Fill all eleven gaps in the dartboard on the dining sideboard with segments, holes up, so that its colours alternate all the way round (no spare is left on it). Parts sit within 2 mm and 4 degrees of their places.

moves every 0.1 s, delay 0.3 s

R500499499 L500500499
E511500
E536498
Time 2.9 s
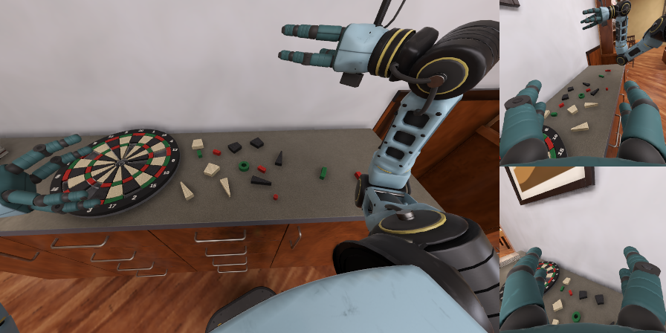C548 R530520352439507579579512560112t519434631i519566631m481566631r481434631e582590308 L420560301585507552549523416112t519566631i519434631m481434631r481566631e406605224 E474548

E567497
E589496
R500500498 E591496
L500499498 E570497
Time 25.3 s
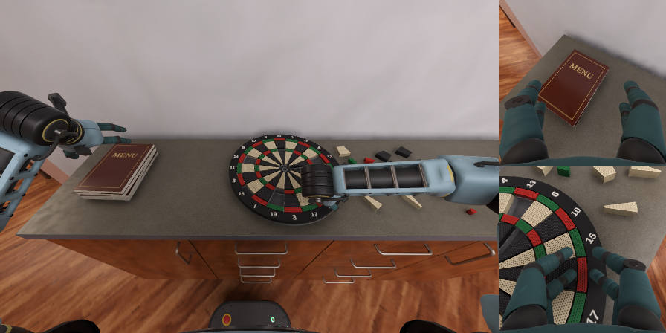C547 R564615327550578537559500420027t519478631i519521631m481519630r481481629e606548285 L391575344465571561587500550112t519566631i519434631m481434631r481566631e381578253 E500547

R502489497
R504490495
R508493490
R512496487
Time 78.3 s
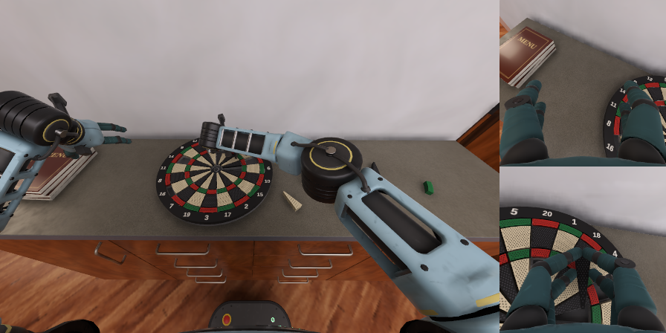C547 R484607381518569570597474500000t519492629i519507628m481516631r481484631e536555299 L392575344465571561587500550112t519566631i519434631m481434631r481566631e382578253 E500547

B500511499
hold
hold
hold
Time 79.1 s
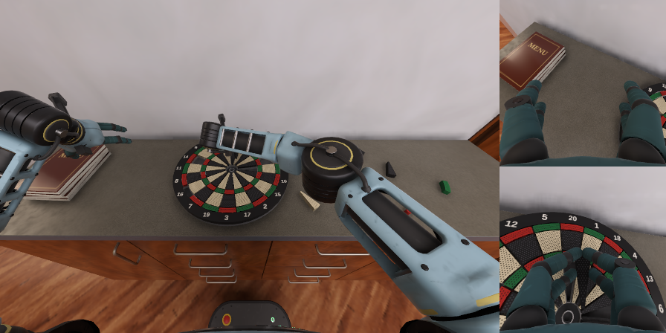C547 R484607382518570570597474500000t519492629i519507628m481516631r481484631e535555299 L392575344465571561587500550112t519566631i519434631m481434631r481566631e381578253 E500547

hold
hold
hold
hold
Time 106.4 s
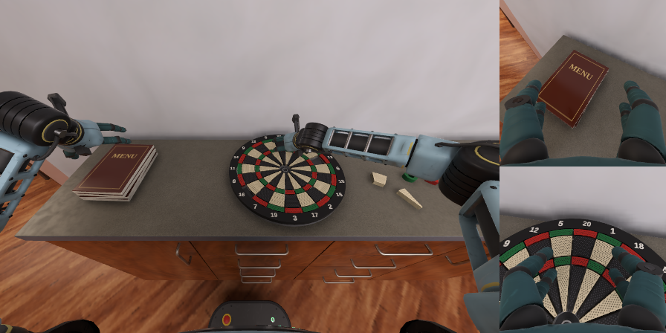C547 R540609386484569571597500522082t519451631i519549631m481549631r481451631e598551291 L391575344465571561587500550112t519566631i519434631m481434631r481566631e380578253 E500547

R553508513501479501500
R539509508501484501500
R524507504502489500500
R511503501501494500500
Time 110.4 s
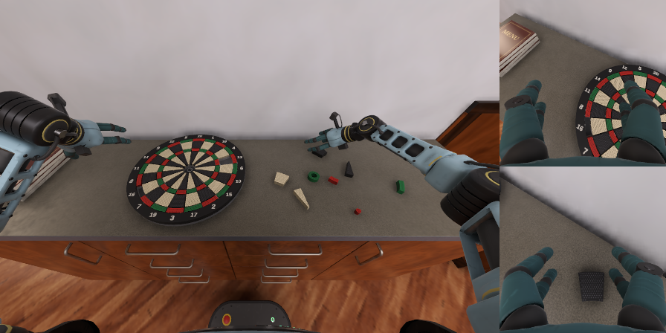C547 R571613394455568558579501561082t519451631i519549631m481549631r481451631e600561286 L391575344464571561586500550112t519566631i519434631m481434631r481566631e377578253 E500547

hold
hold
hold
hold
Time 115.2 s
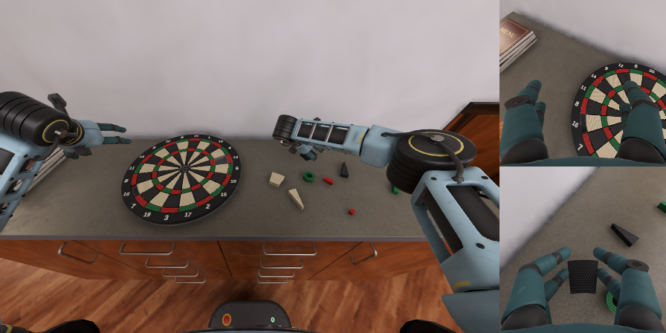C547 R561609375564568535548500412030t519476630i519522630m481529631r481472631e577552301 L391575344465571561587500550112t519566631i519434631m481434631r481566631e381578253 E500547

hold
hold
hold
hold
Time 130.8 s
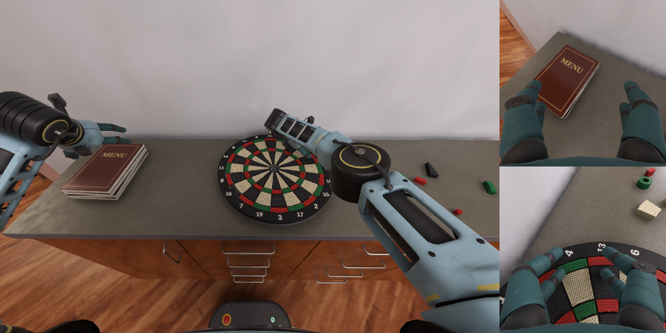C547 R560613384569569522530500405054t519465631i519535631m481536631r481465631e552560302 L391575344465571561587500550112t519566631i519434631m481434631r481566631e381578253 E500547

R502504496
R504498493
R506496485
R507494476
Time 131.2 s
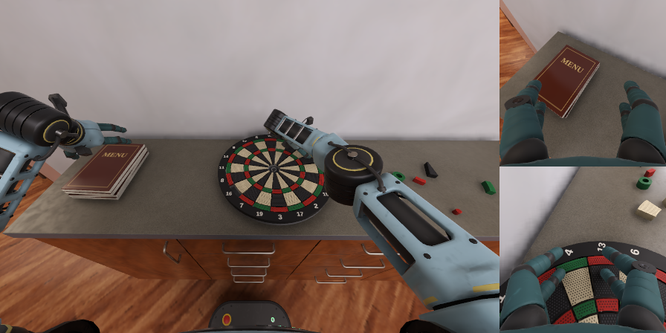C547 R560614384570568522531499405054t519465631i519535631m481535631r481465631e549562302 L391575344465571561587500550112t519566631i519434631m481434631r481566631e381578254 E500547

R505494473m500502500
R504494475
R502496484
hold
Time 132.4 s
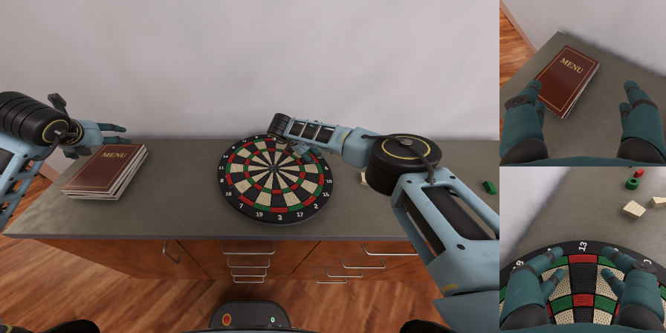C547 R562612374569568522531500405054t519465631i519535631m481536631r481465631e569555302 L391575344465571561587500550112t519566631i519434631m481434631r481566631e381578253 E500547

R498499519
R497499525
R496500523
R497502515
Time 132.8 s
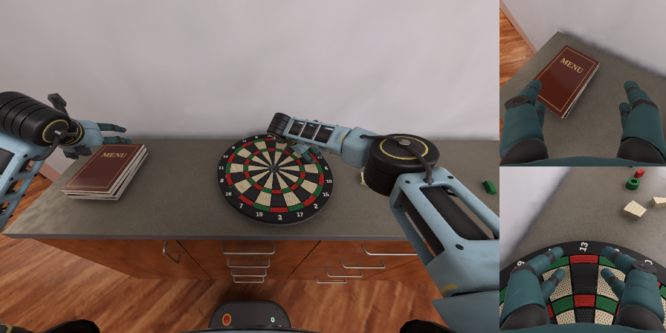C547 R562612376569568522530500405054t519465631i519535631m481536631r481465631e568555302 L391575344465571561587500550112t519566631i519434631m481434631r481566631e380578253 E500547

R499505507
R501505502
R502504501
R501504500
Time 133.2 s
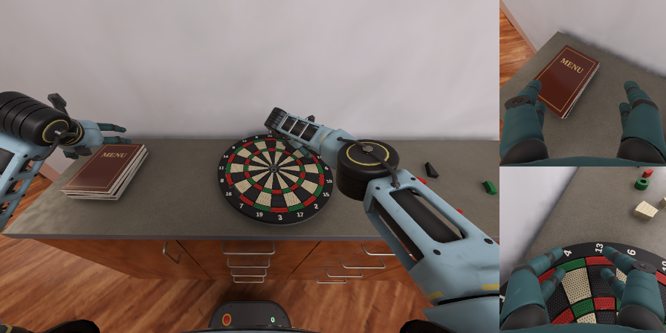C547 R560612383569569521530499405054t519465631i519535631m481536631r481465631e555559302 L391575344465571561587500550112t519566631i519434631m481434631r481566631e381578253 E500547

R501505499
R501507499m500499500
R501508498
R503503496m500499501
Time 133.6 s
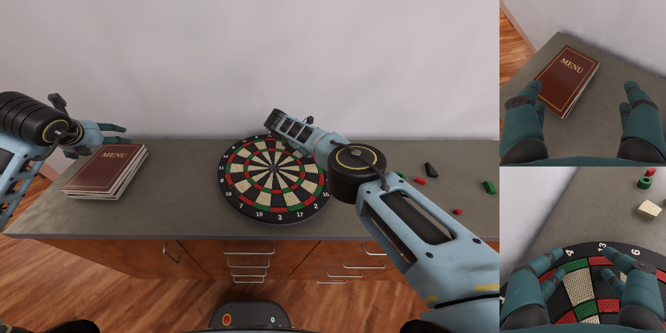C547 R560613384570568522530500405054t519465631i519535631m481537631r481465631e550561302 L391575344465571561587500550112t519566631i519434631m481434631r481566631e381578253 E500547

R504498493m500499501
R506495485
R507493477m500501501
R506493472m500501501
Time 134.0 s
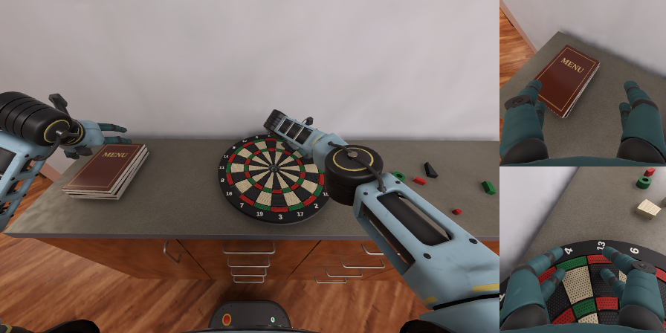C547 R560614384570568522531499405054t519465631i519535631m481535630r481465631e550561302 L391575344465571561587500550112t519566631i519434631m481434631r481566631e381578254 E500547

R504494474
R503496483
hold
hold
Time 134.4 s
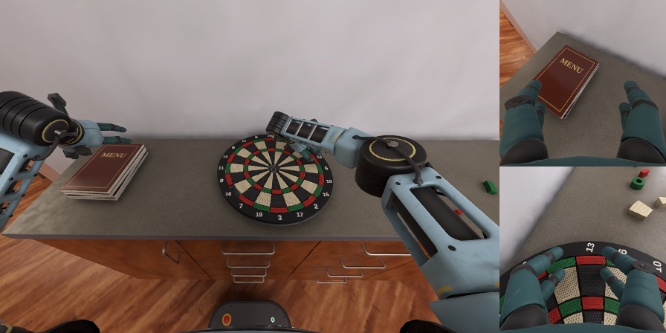C547 R561612377569568523531500405054t519465631i519535631m481535631r481465631e564556303 L391575343465571561587500550112t519566631i519434631m481434631r481566631e380578253 E500547

Rm500500499
R501499498
hold
hold
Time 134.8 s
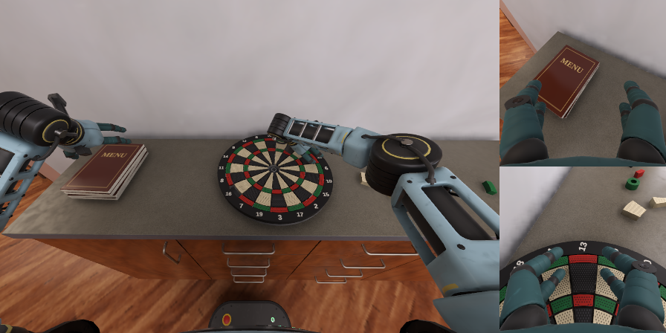C547 R562612374569568522531500405054t519465631i519535631m481535632r481465631e569555302 L391575344465571561587500550112t519566631i519434631m481434631r481566631e381578253 E500547

hold
hold
R509500494
R516500490
R523499486
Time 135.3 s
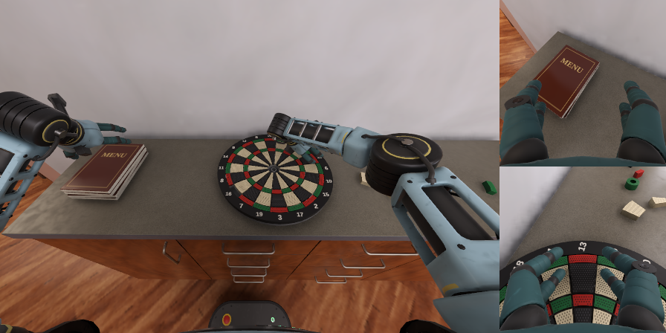C547 R562612374569568522531500405054t519465631i519535631m481535631r481465631e569555302 L391575344465571561587500550112t519566631i519434631m481434631r481566631e381578253 E500547

R525499485
R525500485
R523502486
R517506490
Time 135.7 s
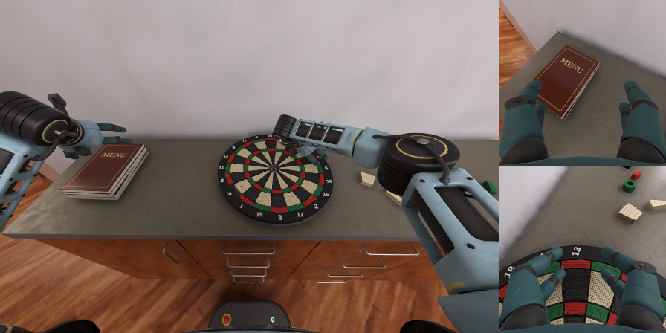C547 R566611371569568523531500405054t519465631i519535631m481535631r481465631e574554301 L391575344465571561587500550112t519566631i519434631m481434631r481566631e381578253 E500547

R510509493
R503509496
R499505497
R497502498
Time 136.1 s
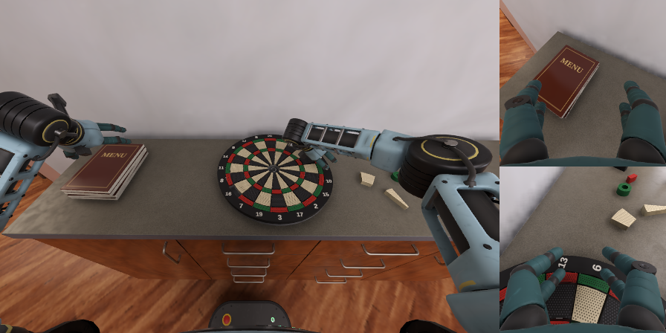C547 R573613368569568523531500405054t519465631i519535631m481535631r481465631e582553299 L391575344465571561587500550112t519566631i519434631m481434631r481566631e380578253 E500547

R496500498
R496499497
R497499497
R497499497
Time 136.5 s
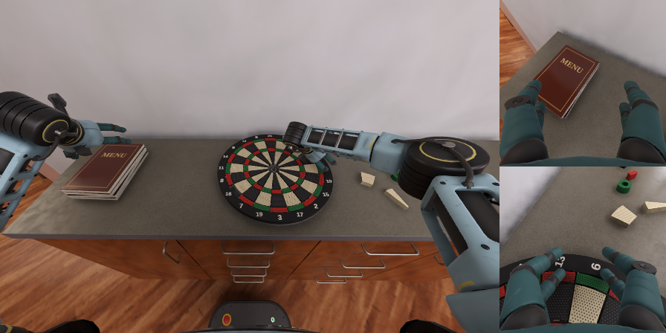C547 R573615367569568522531500405054t519465631i519535631m481535631r481465631e583554299 L391575344465571561587500550112t519566631i519434631m481434631r481566631e381578253 E500547

R497499498
R495495500
R493490504
R487490510
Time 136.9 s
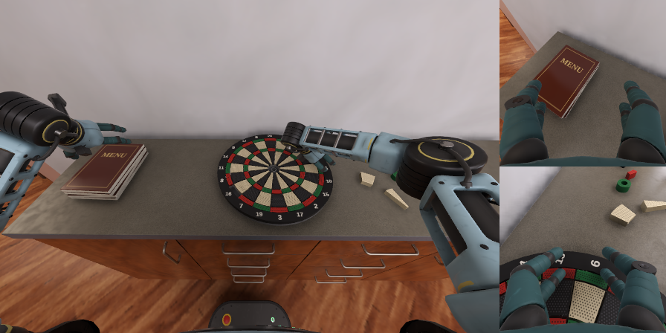C547 R572614367569568522531500405054t519465631i519535631m481535631r481465631e582554299 L391575344465571561587500550112t519566631i519434631m481434631r481566631e380578253 E500547

R482494515
R478498517
R479499517
R485499511
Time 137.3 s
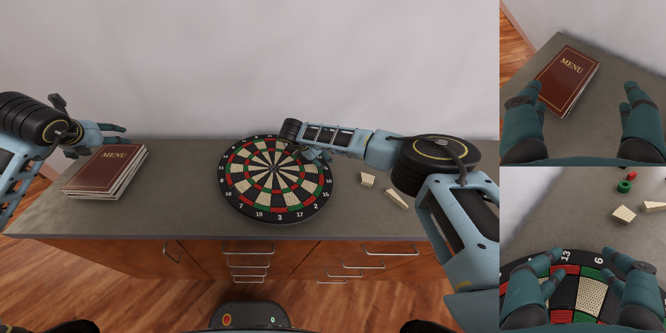C547 R568612369569569522530500405054t519465631i519535631m481535631r481465631e580553300 L391575344465571561587500550112t519566631i519434631m481434631r481566631e380578253 E500547

hold
hold
hold
hold
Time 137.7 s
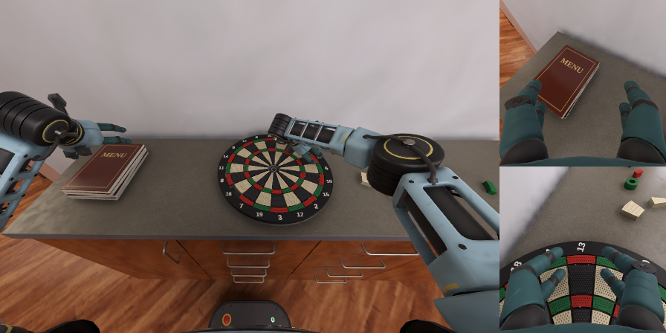C547 R562612374570568522530500405054t519465631i519535631m481535631r481465631e570555302 L391575344465571561587500550112t519566631i519434631m481434631r481566631e381578253 E500547

hold
hold
R523495495500495500500t500492500i500508500m500508500r500492500
R546491491500490500500
R565490486500486501500
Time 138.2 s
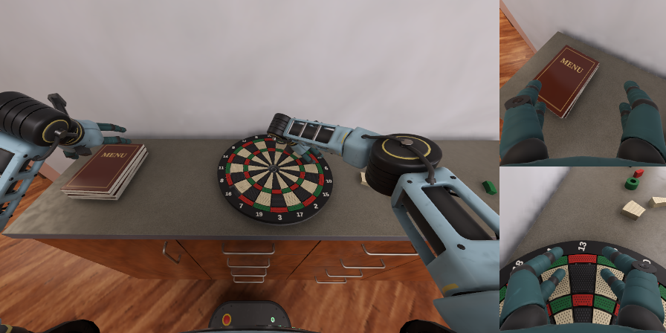C547 R562612374569568522531500405054t519465631i519535631m481535631r481465631e569555302 L391575344465571561587500550112t519566631i519434631m481434631r481566631e381578253 E500547

R571493484500484501500
R571496483500484501500
R569498484500484500500
R569499484499484500500
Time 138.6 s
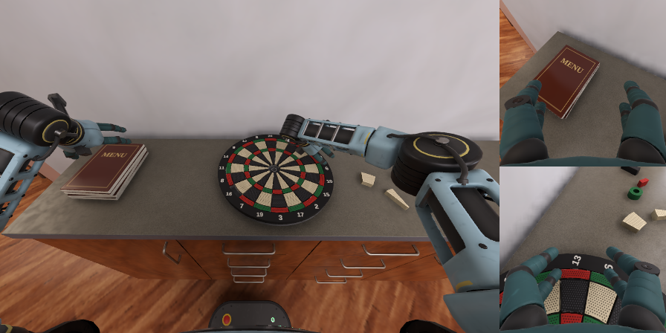C547 R573610372567568528539500408068t519458631i519541631m481542631r481458631e583552299 L391575343465571561587500550112t519566631i519434631m481434631r481566631e381578253 E500547

R569499485499484500500
R570499484499484500500
R570500484500484500500
R570500484500484501500
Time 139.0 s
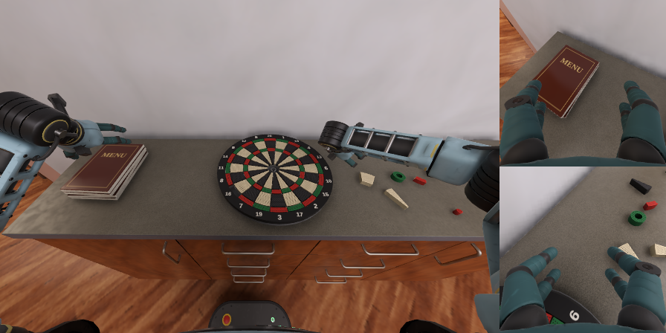C547 R596609368560569541556500417069t519457631i519543631m481543631r481457631e605549285 L391575344465571561587500550112t519566631i519434631m481434631r481566631e380578253 E500547

R570501484500484500500
R569506485500484500500
R565512485501484500500
R556517487501485500500
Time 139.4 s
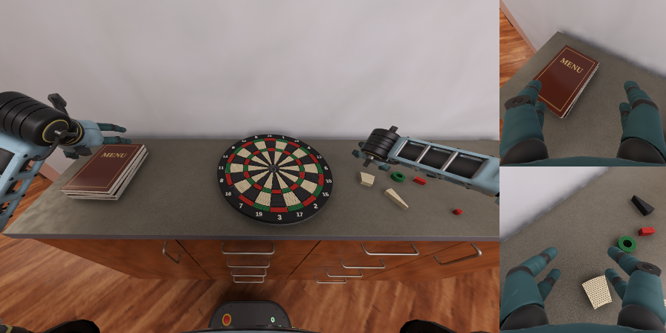C547 R619609364551569551570500429070t519457631i519543631m481543631r481457631e619550268 L391575344465571561587500550112t519566631i519434631m481434631r481566631e380578253 E500547

R544519489501488500500
R530517493500492500500
R519512495500495500500
hold
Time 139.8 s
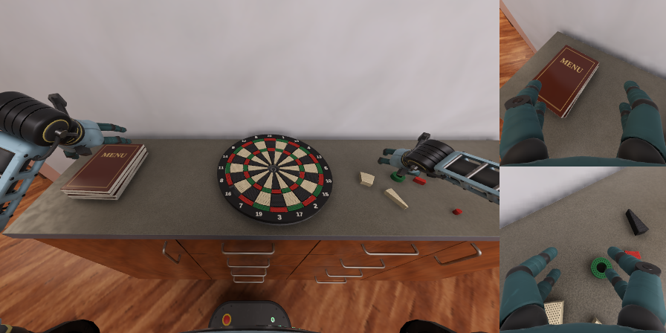C547 R640612360541570559582500443070t519457631i519543631m481543631r481457631e625552254 L391575344465571561587500550112t519566631i519434631m481434631r481566631e380578253 E500547

hold
hold
R500499499
hold
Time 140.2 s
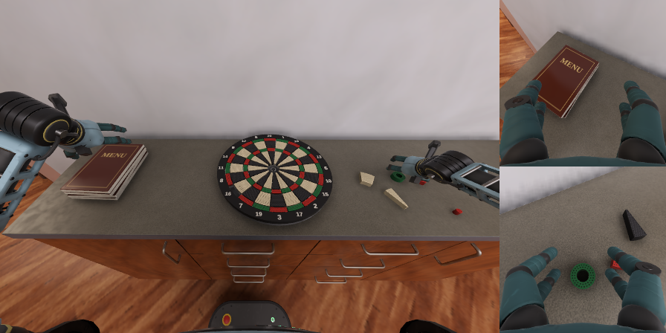C547 R648617358536570562586500450070t519457631i519543631m481543631r481457631e625553251 L391575344465571561587500550112t519566631i519434631m481434631r481566631e380578253 E500547

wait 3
R499499499
R498499499
hold
R498499499
hold
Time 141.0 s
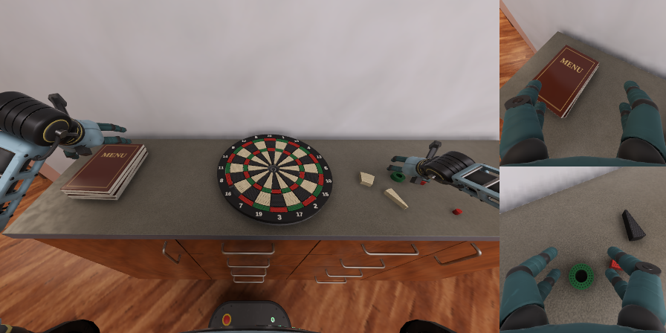C547 R649617358536570562586500450070t519457631i519543631m481543631r481457631e626554251 L391575344465571561587500550112t519566631i519434631m481434631r481566631e380578253 E500547

hold
hold
R499506499t500506500i500495500m500493500r500506500
R498512499t500512500i500488500m500487500r500512500
R498513499t500512500
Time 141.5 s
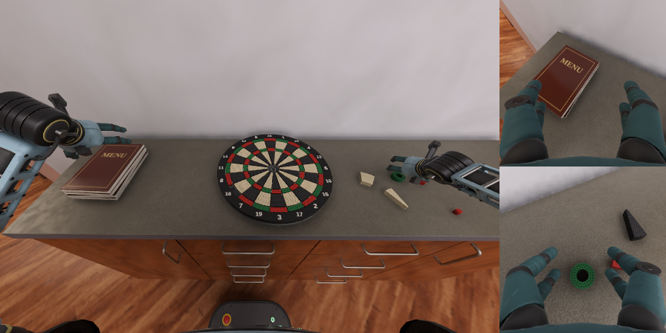C547 R648617358536570562586500450070t519457631i519543631m481543631r481457631e626554251 L391575344465571561587500550112t519566631i519434631m481434631r481566631e380578253 E500547

R498509499t500512500i500488500m500488500r500512500
Rt500504500i500495500m500496500r500505500
Rt500504499i500493499m500493499r500507499
Rt500505500i500495500m500496500r500505500
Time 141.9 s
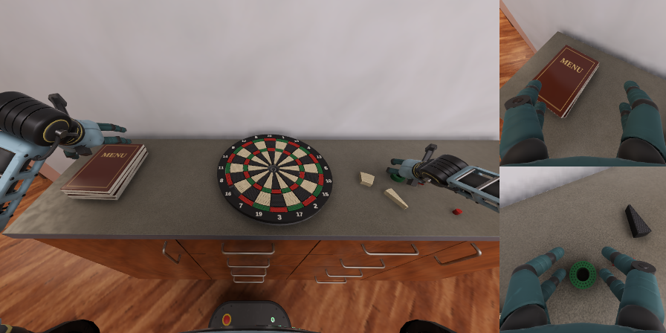C547 R648621358536570562586500450049t519468631i519533631m481532631r481467631e625554252 L391575344465571561587500550112t519566631i519434631m481434631r481566631e380578253 E500547

Ri500495500m500499500r500502500
Rt500502500i500496499m500496500r500505499
R500497499t500502499i500494498m500492498r500509498
R500487499
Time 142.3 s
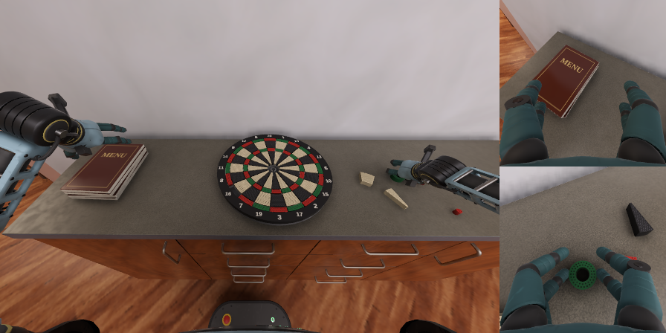C547 R648622358536570562586500450036t519474631i519526631m481528631r481472631e625554253 L391575344465571561587500550112t519566631i519434631m481434631r481566631e380578253 E500547

R497476499500499500500t500505499i500493499m500489498r500511498
R482467500500495500500i500495499
R464465501500490500500
R447470502500486500500t500501500
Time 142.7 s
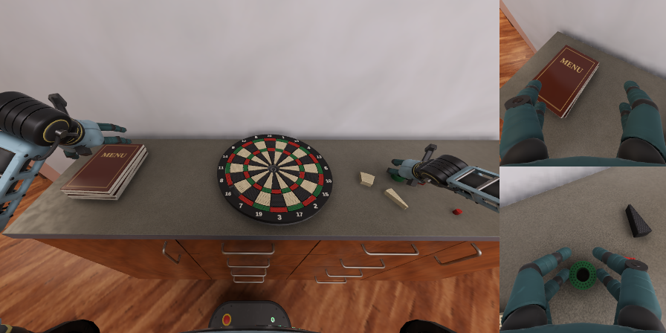C547 R648620358536570562586500450027t519477630i519521630m481527631r481472631e625554252 L391575344465571561587500550112t519566631i519434631m481434631r481566631e380578253 E500547

R437479502500484500500t500496501i500506502m500496500r500504500
R431488503500483500500m500495500r500505500
R428495503500483500500i500506502m500494500r500506500e499496507
R427498503500482500500m500493499r500507499e498495512 Le499498499
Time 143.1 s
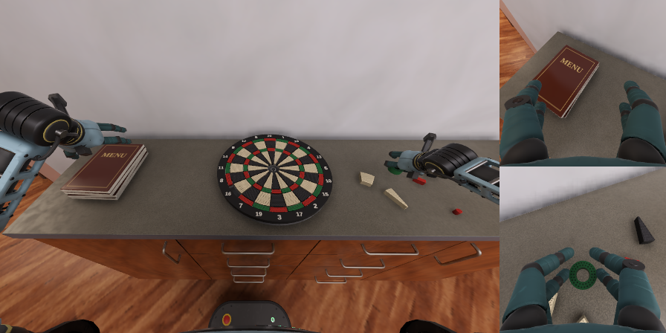C547 R636609359529570565591500459020t519481630i519517629m481527631r481473631e626553248 L391575344464571561587500550112t519566631i519434631m481434631r481566631e380578253 E500547

R427500503500482500500m500492499r500508499
R428499503501482501500m500491498r500509498
R427500503500482501500m500490498
R428500502500482501500r500510498
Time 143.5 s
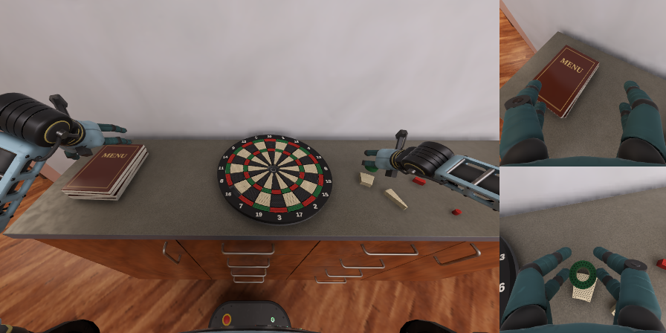C547 R612608360516570570598499478030t519477631i519523631m481528632r481472632e626552249 L391576344464571561587500550112t519566631i519434631m481434631r481566631e380578253 E500547

R428500502500483501500m500489498r500511498e490494528
R428499502500483501500m500488498r500511497e488493531 Le501503501
R428499503500483500500r500512497e485492534
R428500502500482500500m500487497r500513497
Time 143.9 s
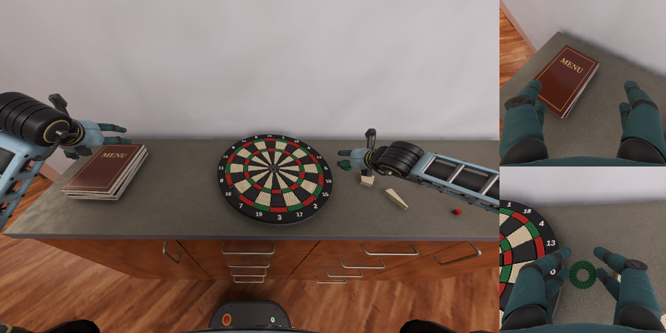C547 R588608361502570572600500498030t519477631i519523631m481527632r481473632e624551256 L391575344464571561587500550112t519566631i519434631m481434631r481566631e380577253 E500547

R429499503500482500500
R429500502500482501500m500486496r500514496
R429499502500482501500m500485496e475495536
R429502502500482501500r500515496e471496537
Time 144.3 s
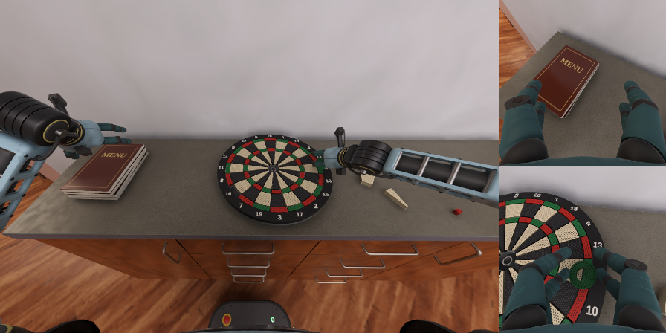C547 R564607362488570571598500517030t519477631i519523631m481527632r481473632e620549266 L391575344465571561587500550112t519566631i519434631m481434631r481566631e380578253 E500547

R431505502500483500500m500484496r500516496e469499536
R442509501500486500500m500484495e472501530
R455509501500489501500m500483495r500517495e475503524
R470508500501492501500m500482495
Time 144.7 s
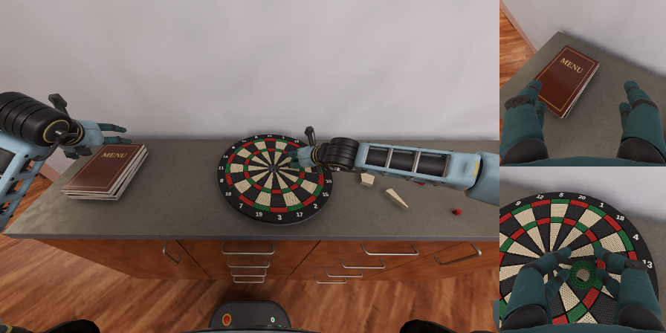C547 R540608363474570567593500537030t519477631i519523631m481527632r481473632e612548278 L391575344465571561586500550112t519566631i519434631m481434631r481566631e380578253 E500547

R480506499501494501500m500482495r500518495
R490503499
Rm500481494r500519494
Rr500520494
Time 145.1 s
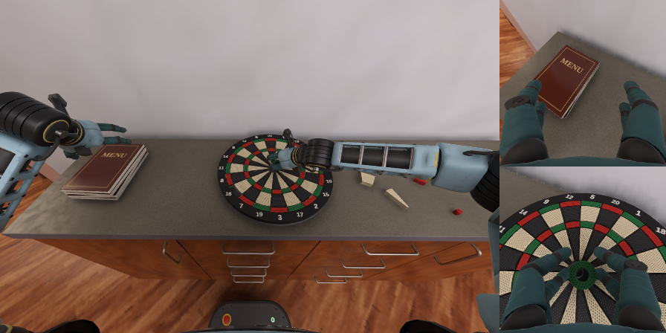C547 R525611364465570563587500548030t519477631i519523631m481527632r481473632e604548287 L391575344465571561587500550112t519566631i519434631m481434631r481566631e381578253 E500547

R501499499500500500500m500480494
Rm500479493r500521493
hold
Rr500522493
Rm500478493
Rr500523492
Rm500477492
Rr500524492
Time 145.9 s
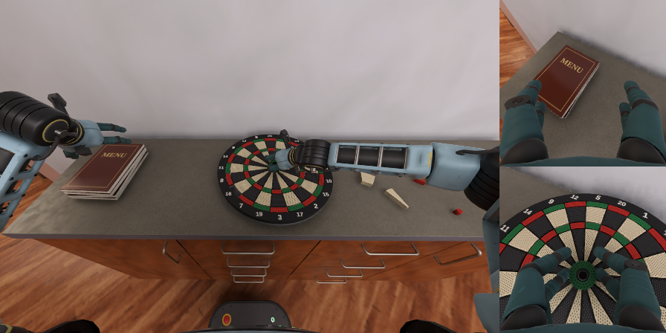C547 R523611364464569562587500550030t519477631i519523631m481526632r481474631e602548288 L391575344465571561587500550112t519566631i519434631m481434631r481566631e380578253 E500547

Rm500476492
R501500499m500476491r500525491
R502500498m500475491
Rr500526491
Rm500474491
Rm500474490r500527490
Rm500473490
Rr500528490
R500502500
R499507500500500499500m500472489r500529489
R499510500
R499509500499500499500m500471489r500530489
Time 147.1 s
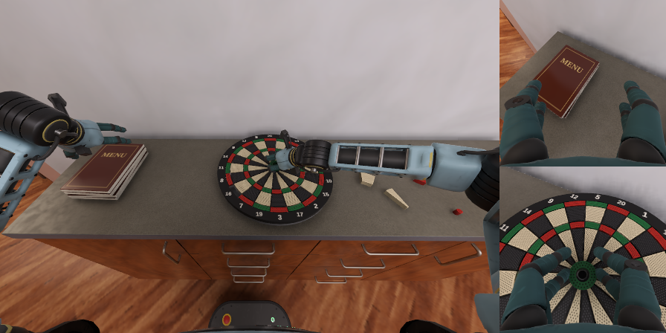C547 R523612364464569562587500550030t519477631i519523631m481526631r481474631e603549288 L391575344465571561587500550112t519566631i519434631m481434631r481566631e380578253 E500547

hold
Rm500470488r500531488
hold
hold
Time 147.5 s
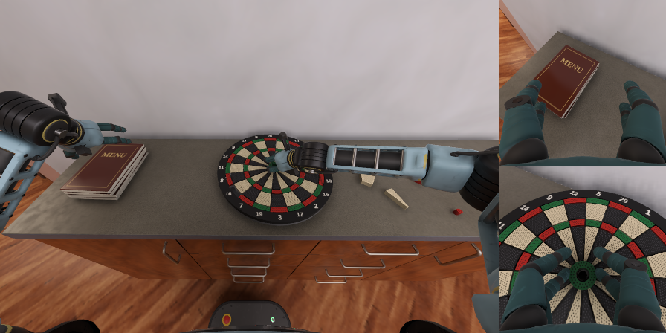C547 R522614364464570562586499550030t519477631i519523631m481526631r481474631e602550289 L391575344465571561587500550112t519566631i519434631m481434631r481566631e380578253 E500547

Rm500469487r500532487
hold
Rr500533487
Rm500468487
Rr500534486
Rm500467486
hold
Rr500535485
Rm500466485
R501499499r500536485
R501498499501500500500r500536484
R500499500m500465485
R500500499r500537484
Rm500464484
Rr500537483
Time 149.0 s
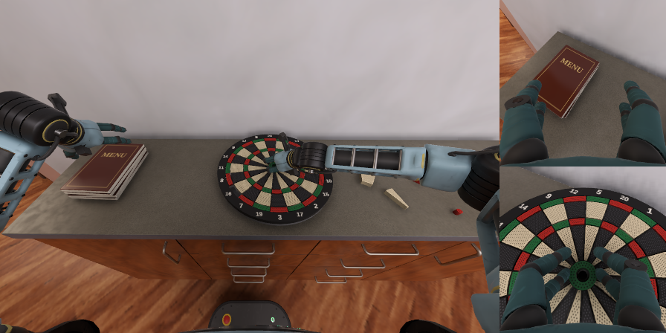C547 R522615364465570562587500550030t519477631i519523631m481526631r481474631e601550289 L391575344465571561587500550112t519566631i519434631m481434631r481566631e380578253 E500547

Rr500538483
Rm500463483
Rr500538482
Rr500539482
Rm500462482
Rr500539481
hold
Rm500461481
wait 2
Rt500488500i500512500m500471487r500529487
Rm500472487r500528487
Rm500474488r500526488
Rm500475489r500525489
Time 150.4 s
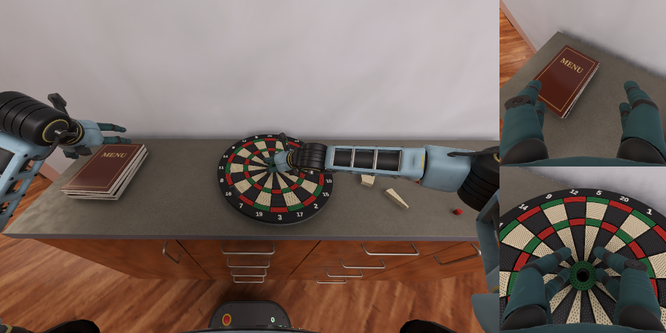C547 R522615364465570562587499550030t519477631i519523631m481526631r481474631e601550289 L391575344465571561587500550112t519566631i519434631m481434631r481566631e380578253 E500547

Rm500476490r500524490
Rm500478491r500522491
Rm500479492r500521492
Rm500481493r500519493
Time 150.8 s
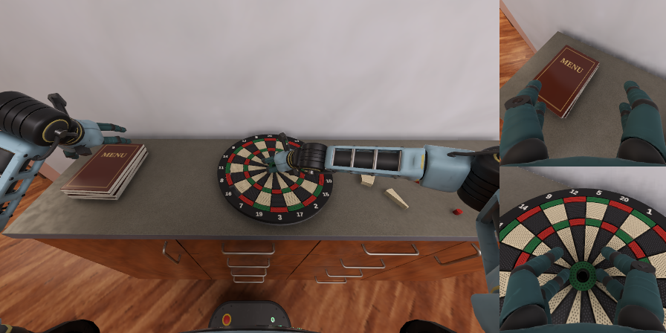C547 R522615364465570562587499550053t519465631i519535631m481526630r481474630e601550289 L391575344465571561587500550112t519566631i519434631m481434631r481566631e380578253 E500547

Rm500482494r500518494
Rm500484495r500516495
Rm500485496r500515496
Rm500487496r500514496
Rm500488497r500512497
Rm500490498r500511498
Rm500491498r500509498
Rm500492499r500508499
Rm500494499r500506499
Rm500495499r500505499
Rm500497500r500504500
Rm500498500r500502500
Rm500499500r500501500
Rm500500501r500499500
Rt500498500i500502500m500503500r500497500
Rm500505500r500495500
Rm500506500r500494500
Rm500506500r500494500
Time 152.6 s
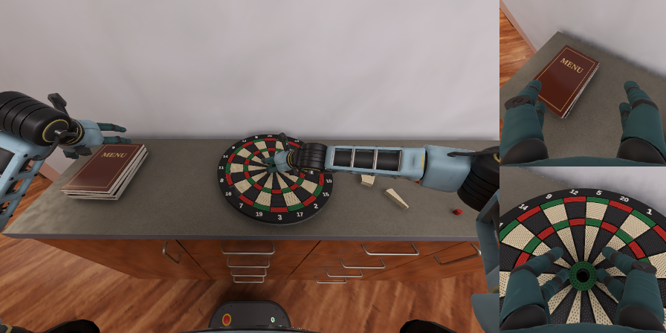C547 R522615364465570562587499550054t519465631i519535631m481529631r481472631e601550289 L391575344465571561587500550112t519566631i519434631m481434631r481566631e380578253 E500547

hold
hold
hold
R502495500
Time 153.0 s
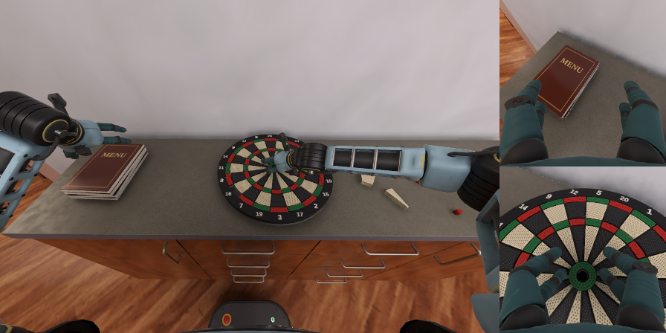C547 R522615364465570562587499550057t519463631i519536631m481534631r481466630e601550289 L391575344465571561587500550112t519566631i519434631m481434631r481566631e380578253 E500547

R504490502
R510490509
R516494515500499500500
R518498517
